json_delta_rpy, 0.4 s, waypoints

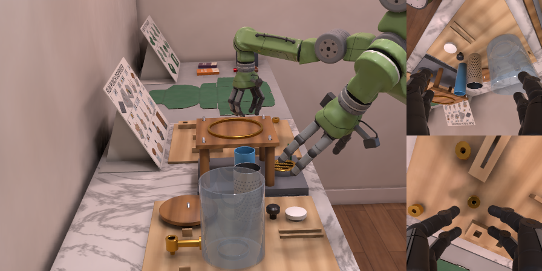R 454 -531 75, 0 1 -100, 94 34 0, 42, tips 19 -29 147, 18 29 146, -18 29 146, -18 -29 146. L 513 272 243, 33 -47 -82, 82 57 0, 126, tips 18 74 146, 18 -74 147, -18 -74 147, -18 74 146. Base. Camera 904 1312 697, -15 -93 -35, -98 17 -4

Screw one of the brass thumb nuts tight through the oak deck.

{"right": {"position": {"x": -0.1, "y": -1.3, "z": -46.6}, "rotation": {"roll": -0.6, "pitch": -0.3, "yaw": -0.5}, "thumb": {"thumb_x": 0.0, "thumb_y": 0.6, "thumb_z": 0.0}, "index": {"index_x": 0.0, "index_y": 0.4, "index_z": -0.1}, "middle": {"middle_x": 0.0, "middle_y": 0.1, "middle_z": -0.1}, "ring": {"ring_x": 0.0, "ring_y": -0.1, "ring_z": -0.1}}, "left": {"position": {"x": 0.0, "y": -0.3, "z": -0.6}, "thumb": {"thumb_x": 0.0, "thumb_y": -0.9, "thumb_z": 0.5}, "index": {"index_x": 0.0, "index_y": 0.1, "index_z": 0.2}, "middle": {"middle_x": 0.0, "middle_y": 0.1, "middle_z": 0.1}, "ring": {"ring_x": 0.0, "ring_y": 0.1, "ring_z": 0.0}}, "base": {"forward": 0.0, "left": 0.1, "turn_left": 0.0}}
